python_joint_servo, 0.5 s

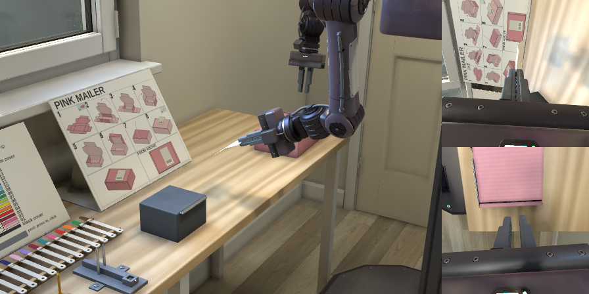R joints 69 45 -92 100 -66 -9 46, 435 -138 151, -1 21 -98, 100 7 0, 12. L joints 23 86 -112 108 67 -11 -19, 343 429 165, 91 2 -40, -40 -1 -91, 0. Torso joints 805. Base. Camera -362 1713 713, 48 -80 -36, -85 -52 1
right.servo_j([1.199, 0.794, -1.607, 1.741, -1.151, -0.164, 0.804])
right.gripper.move(0.012)
left.servo_j([0.404, 1.509, -1.956, 1.891, 1.177, -0.191, -0.331])
left.gripper.move(0.000)
torso.move(0.805)
base.move(0.000, 0.000, 0.000)

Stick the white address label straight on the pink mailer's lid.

right.servo_j([1.199, 0.794, -1.607, 1.742, -1.152, -0.164, 0.805])
left.servo_j([0.310, 1.163, -1.863, 2.050, 1.369, -0.435, -0.794])
